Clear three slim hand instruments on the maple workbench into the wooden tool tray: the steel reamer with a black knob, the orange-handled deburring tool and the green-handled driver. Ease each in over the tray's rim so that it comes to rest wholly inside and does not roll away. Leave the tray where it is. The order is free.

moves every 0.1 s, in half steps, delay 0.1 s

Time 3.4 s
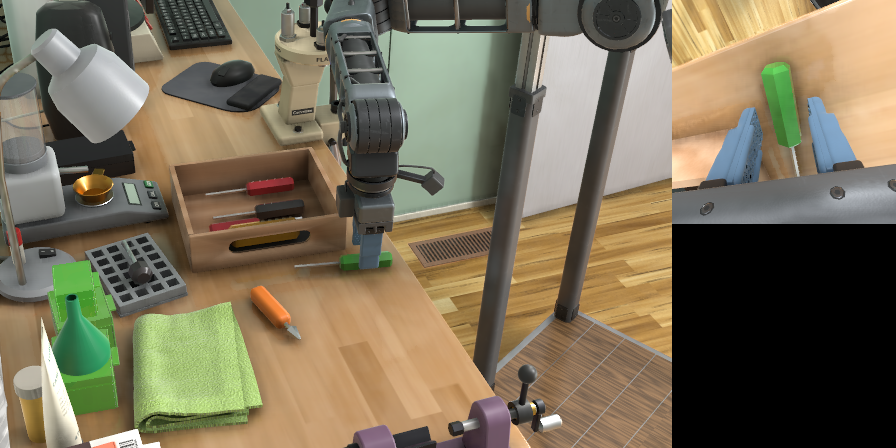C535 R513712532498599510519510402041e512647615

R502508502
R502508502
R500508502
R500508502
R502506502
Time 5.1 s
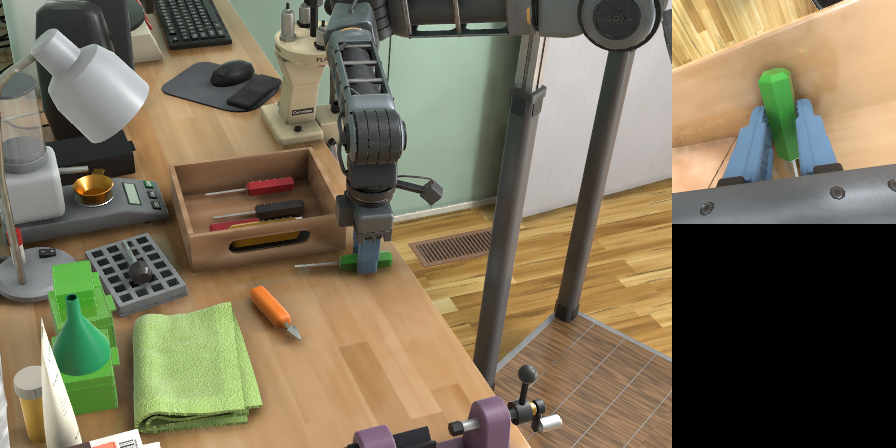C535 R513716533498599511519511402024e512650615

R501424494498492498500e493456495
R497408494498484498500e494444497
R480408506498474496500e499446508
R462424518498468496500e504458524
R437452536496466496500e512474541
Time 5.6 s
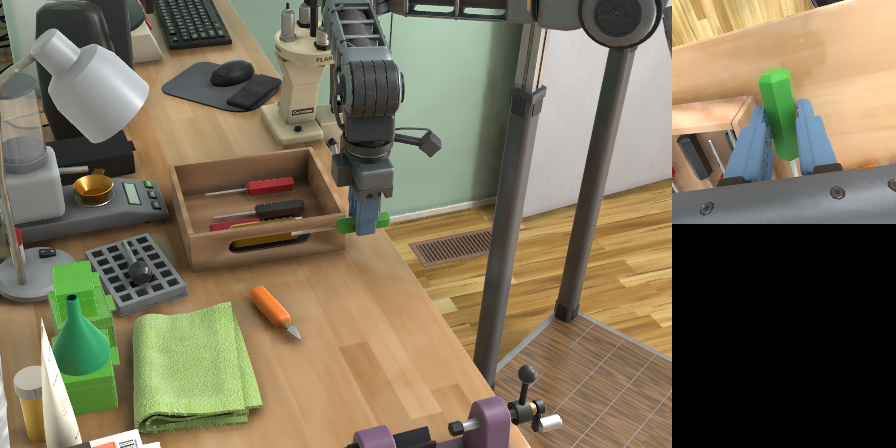C535 R510696532498600509533509406024e511639615

R422476548496464496500e517490549
R413492555496462496500e517496547
R413498555496460496500e516498539
R411502557496460498500e516506535
R409498557496460498500e513500527
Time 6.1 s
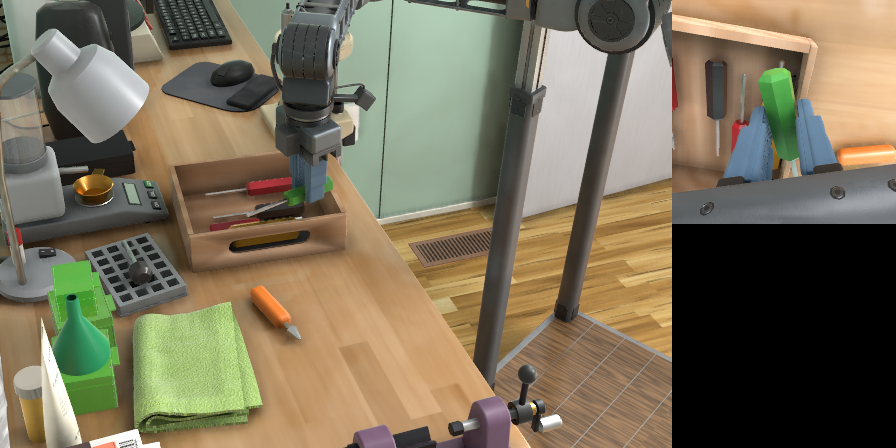C535 R489692545500600505562504422024e515636627

R413504555496460498500e510502521
R413502555496460498500e508500515
R417500555496462500500
R422498548496466500500
R441500538498474500500
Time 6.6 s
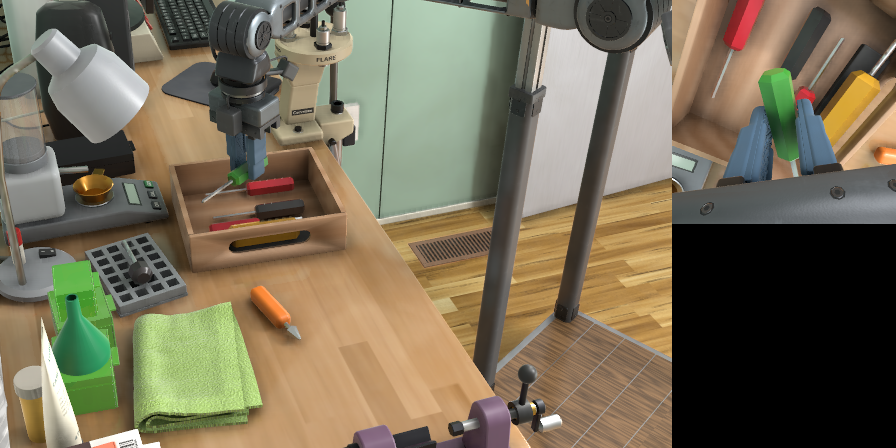C535 R466693560500600501585500448024e517636632

R460500526498478500500
R481498512498464502500e498496496
R496496502498444502500e500494500
R502496500500422500500
R504498502500406500500e500498500
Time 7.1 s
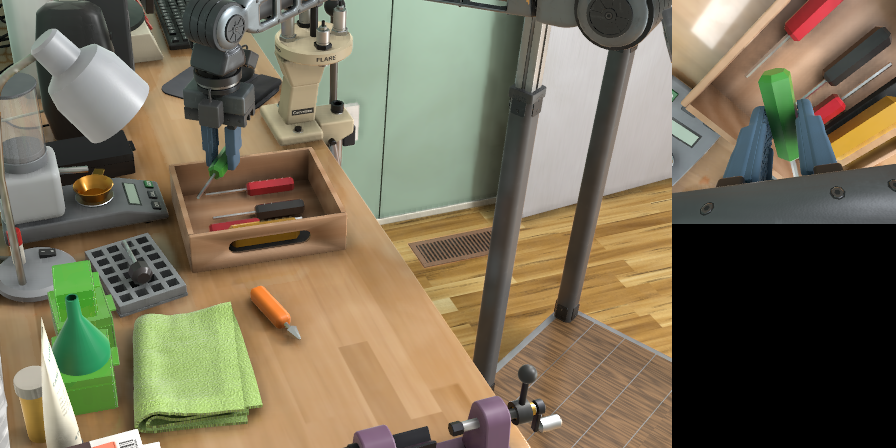C535 R458694564500600500598500482024e517636631

R504496500500400500500
R504494500498400500500
R502494500498400500500e500498500
R502496502498398500500
R502496502500398500500e500490500
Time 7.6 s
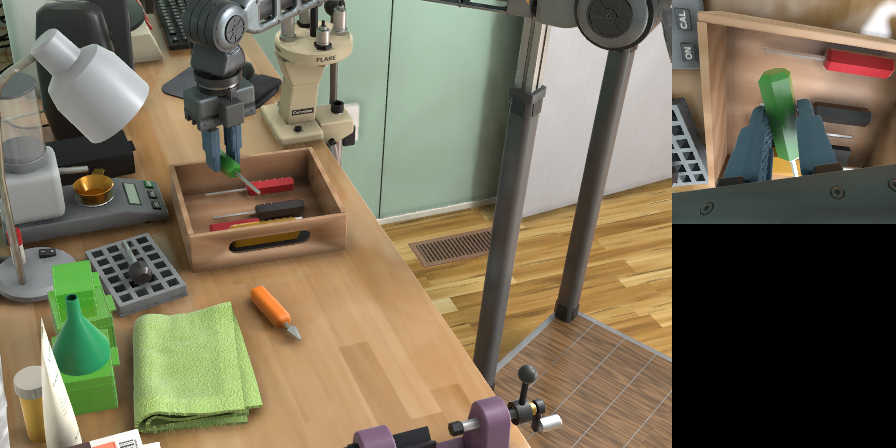C535 R458694564500600500575500566024e517637631

R504498500500398500500
R504494500498400500500
R502494500498402500500e500500500
R502496502498414500500
R502498500500430500500
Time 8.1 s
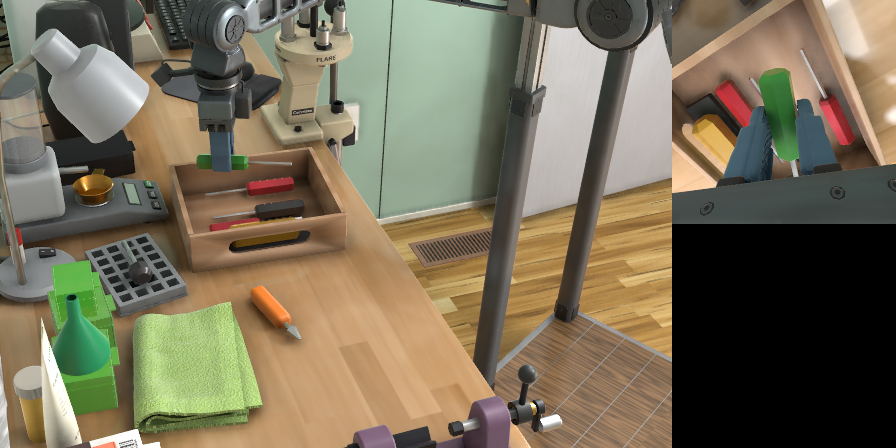C535 R458694564500600500495500600024e517636631

R504512500500458500500e498506496
R504528500e500514498
R504546502e500524498
R502554502e500530496
R502548500e500526496
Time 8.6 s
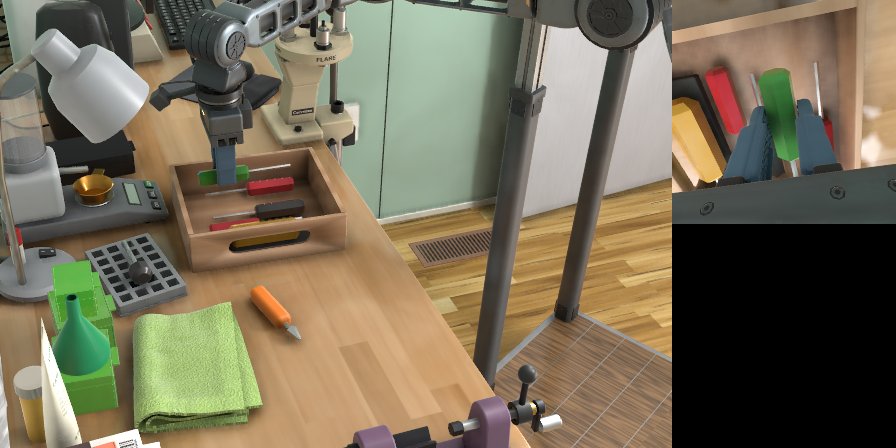C535 R458702565500600500470500595024e517639631

R504532500
R504514500
hold
R502496500
hold
R502496502
R500500502
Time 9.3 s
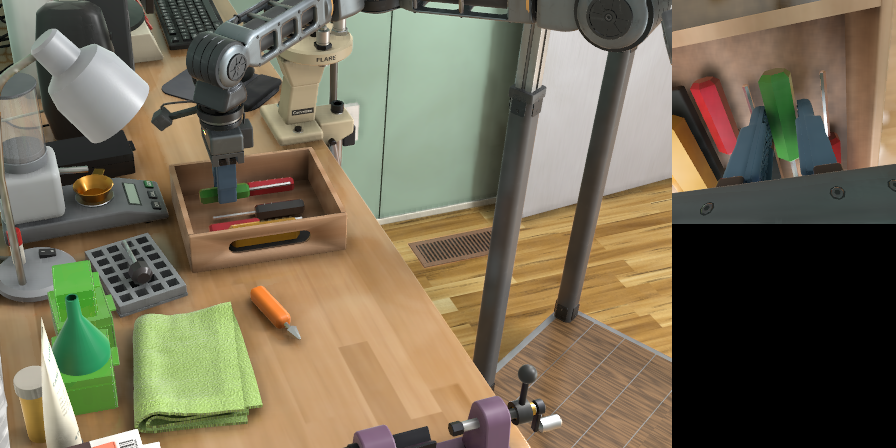C535 R458708564500600500470500596024e517643631

R498504504
R496506504
R498506502
R502506500
R504508500
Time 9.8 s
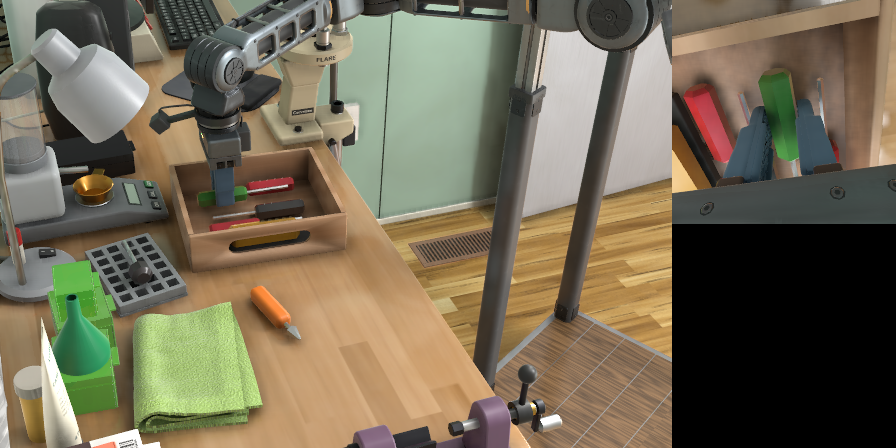C535 R457711565500600500470500595024e517644630

R502508502
R502508502
R502506502
R504506500
R502508500
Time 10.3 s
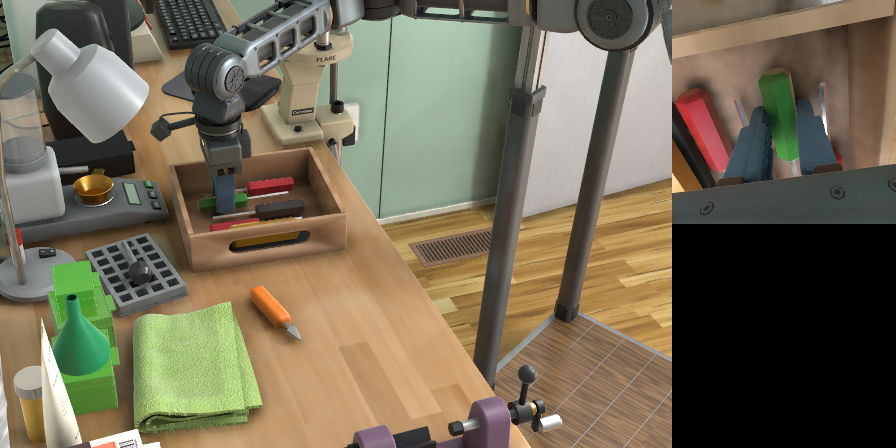C535 R457714565500600500470500596024e517646630

R502508500
R504496502
hold
R502496500
hold
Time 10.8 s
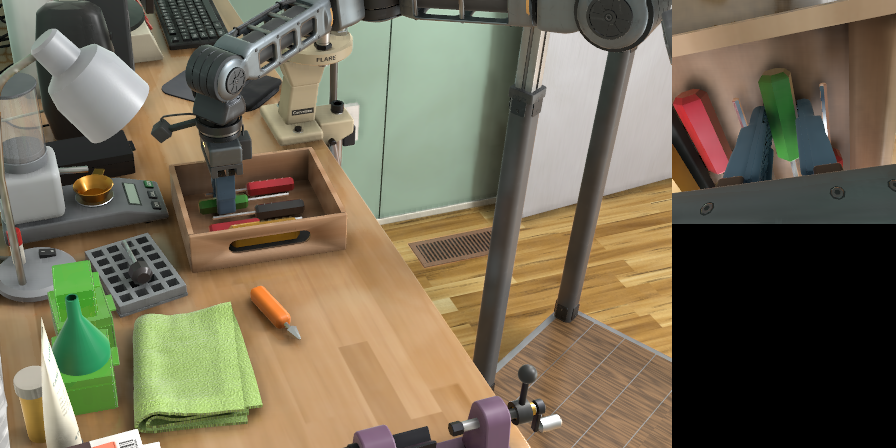C535 R457714565500600500470500596024e518647630

R502496500
hold
R502496500500500500510
R502496500500500500506
hold
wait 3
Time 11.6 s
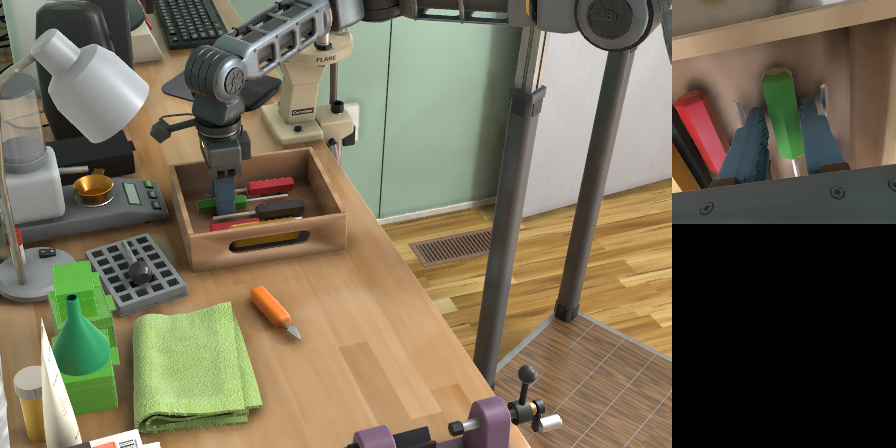C535 R457714565500600500470500596030e517646630

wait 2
R504476502
R502454500
R499434494500508502500
R499428486502518504500
R498436478505528508500e488460483
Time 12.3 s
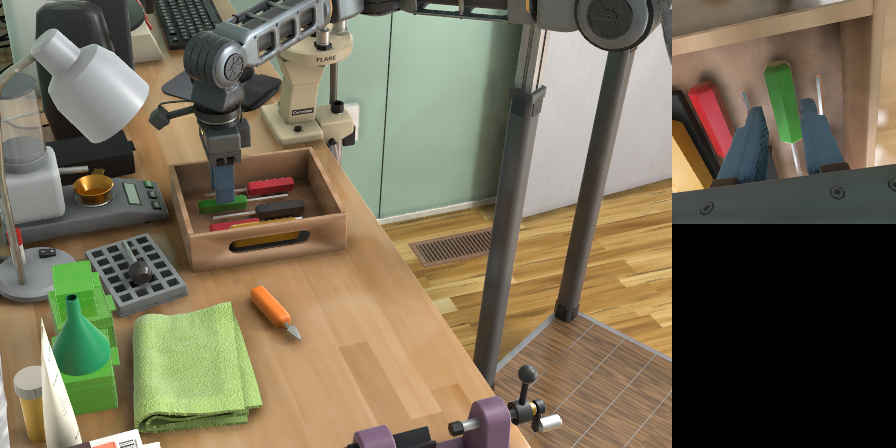C535 R457707565500600500472500596030e517643630

R495452468505534510500e488464477
R494468462505536510500
R494476456505538510500
R493486454505538512500
R493490452503538512500
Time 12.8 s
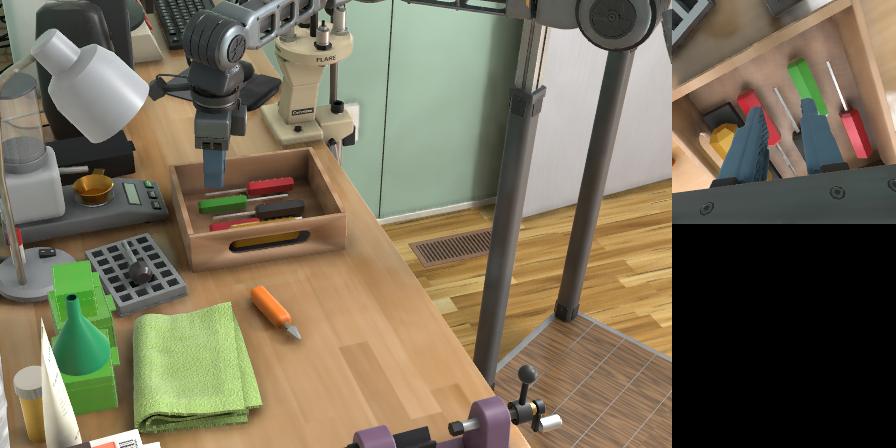C535 R455696556493600505502495600030e514636624

R493494452501538512500
R491496453501538512500
R493496452501536514500e485492451
R493494452501536514500
R493492452501538514500
